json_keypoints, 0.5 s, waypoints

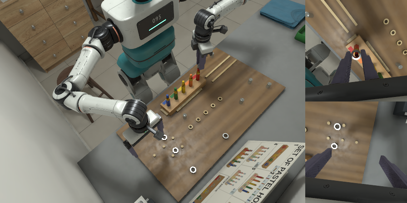R 494 -358 175, 0 0 -100, 6 -100 0, 128. L 351 79 174, 0 0 -100, 90 -44 0, 26. Base. Camera 809 -448 970, -48 24 -84, 62 77 -14
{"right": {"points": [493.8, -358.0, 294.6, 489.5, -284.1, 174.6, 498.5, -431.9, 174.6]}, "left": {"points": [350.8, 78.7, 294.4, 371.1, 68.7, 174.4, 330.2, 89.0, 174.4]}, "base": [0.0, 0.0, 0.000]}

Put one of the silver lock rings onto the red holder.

{"right": {"points": [493.5, -358.4, 294.6, 489.2, -284.5, 174.6, 498.2, -432.2, 174.7]}, "left": {"points": [349.9, 78.0, 288.1, 364.7, 65.0, 168.2, 330.6, 81.9, 168.2]}}
